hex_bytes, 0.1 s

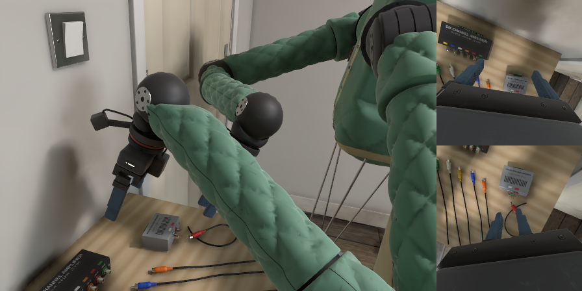R -3 387 570, -43 89 -15, -31 1 95, 29. L -156 352 538, -36 93 6, 17 1 98, 102. Camera 473, 2 41 91, 100 -5 0

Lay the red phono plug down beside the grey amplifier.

7FB7F27B2800800800BD8800800800800800800121
